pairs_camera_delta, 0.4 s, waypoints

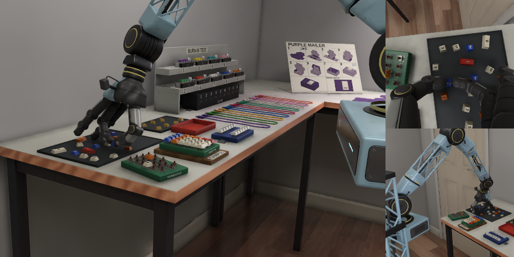R -210 39 1128, -29 96 -6, -77 -19 61, 10, tips 0 -19 157, 30 112 167, 0 15 160, -30 113 166. Camera 340, 4 -97 -24

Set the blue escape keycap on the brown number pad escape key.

position x=+6 y=-19 z=+6 rotation rx=-0.3 ry=+4.0 rz=+0.4 grip=-10 thumb thumb_x=+0 thumb_y=+1 thumb_z=+0 index index_x=+0 index_y=-1 index_z=+1 middle middle_x=+0 middle_y=-3 middle_z=-1 ring ring_x=+0 ring_y=+5 ring_z=-4
